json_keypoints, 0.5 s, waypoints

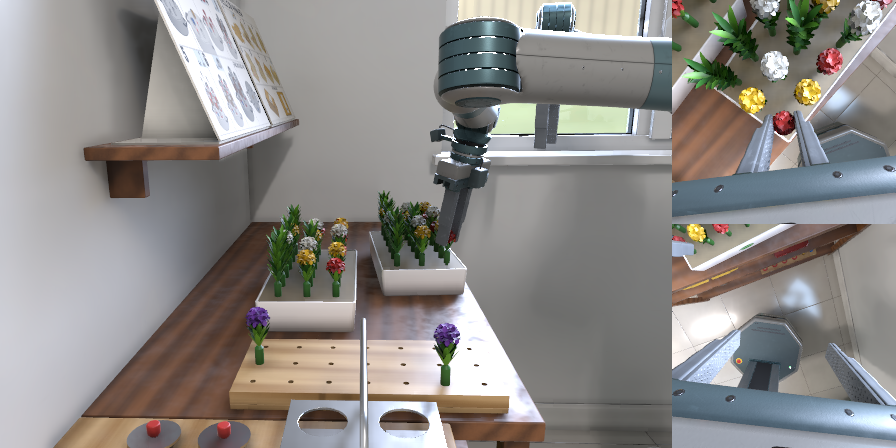R 412 -78 300, 0 0 -100, 0 -100 0, 128. L 548 181 117, 21 -5 -98, -24 -97 0, 30. Base. Camera 201 1231 401, 49 -84 -23, -86 -50 -1
{"right": {"points": [411.6, -77.7, 420.4, 412.0, -4.0, 300.3, 412.0, -152.0, 300.5]}, "left": {"points": [523.8, 187.1, 234.1, 542.6, 156.9, 116.9, 554.3, 205.4, 116.8]}, "base": [0.0, 0.0, 0.000]}

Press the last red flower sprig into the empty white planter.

{"right": {"points": [412.0, -77.9, 420.4, 411.9, -4.0, 300.4, 411.9, -152.0, 300.5]}, "left": {"points": [523.4, 186.8, 220.4, 543.0, 161.0, 103.0, 552.6, 200.6, 103.0]}, "base": [0.1, -0.1, -0.001]}
